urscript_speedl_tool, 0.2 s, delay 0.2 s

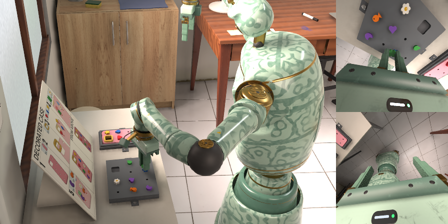R 100 664 1581, 0 100 0, 26 0 97, 110. L -52 922 1069, 0 100 0, -52 0 85, 17. Base. Camera 984, 2 55 83, 100 -3 0

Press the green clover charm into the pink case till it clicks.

speedl(in_tool([0.000, 0.000, 0.000, 0.00, 0.00, 0.00]), a=5) # right
rq_move(0) # right
speedl(in_tool([-0.032, 0.204, 0.003, -0.01, 0.01, 0.38]), a=5) # left
rq_move(255) # left
set_base([0.000, 0.000, 0.00])
